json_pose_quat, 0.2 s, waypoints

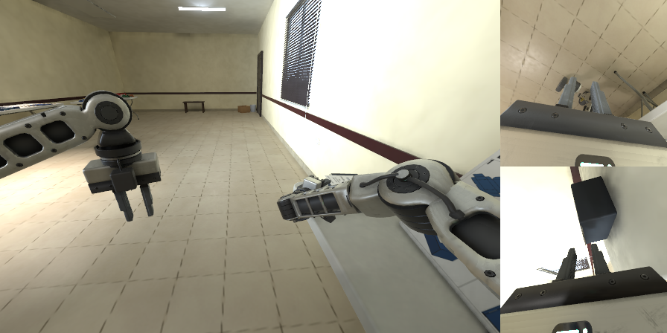R 679 -269 81, 66 -74 -8, -5 6 -100, 28. L 444 234 162, 0 0 -100, 42 -91 0, 28. Base. Camera 132 -1 411, 91 -1 -42, -1 -100 0
{"right": {"position": [0.679, -0.269, 0.081], "rotation": [0.241, -0.262, 0.688, -0.633], "gripper": 0.028}, "left": {"position": [0.444, 0.234, 0.162], "rotation": [0.001, -0.977, -0.213, 0.002], "gripper": 0.028}, "base": [0.000, 0.000, 0.000]}

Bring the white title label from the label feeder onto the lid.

{"right": {"position": [0.687, -0.278, 0.080]}, "left": {"position": [0.443, 0.234, 0.162]}}
